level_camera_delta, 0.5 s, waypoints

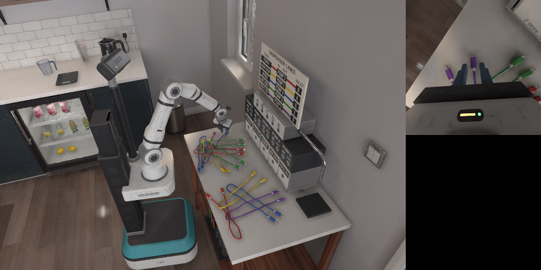R 76 1175 1491, 14 96 25, 87 1 -50, 29. Base. Camera 1997, -4 63 78, 100 6 0

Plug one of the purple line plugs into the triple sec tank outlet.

R503522507498499501500
